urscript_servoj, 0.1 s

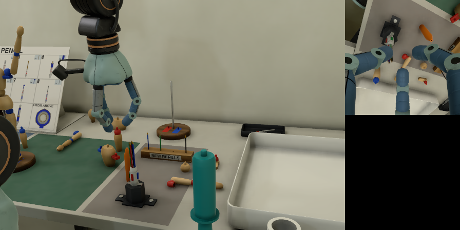R joints 4 -19 137 4 47 -18, 261 -5 946, 9 4 -100, 98 20 9, 29, tips 0 -23 147, 20 11 147, -20 12 147. Torso joints 160. Base. Camera -256 -511 1202, 78 54 -33, 56 -83 -4
servoj([0.0633, -0.3335, 2.3854, 0.0760, 0.8131, -0.3159])
rq_move(202)
set_thumb([0.000, -0.023, 0.147])
set_index([0.020, 0.011, 0.147])
set_middle([-0.020, 0.012, 0.147])
set_torso([0.160])
set_base([0.000, 0.000, 0.0000])

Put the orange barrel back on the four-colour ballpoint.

servoj([-0.0728, -0.1964, 2.3086, 0.0035, 0.7772, 0.0217])
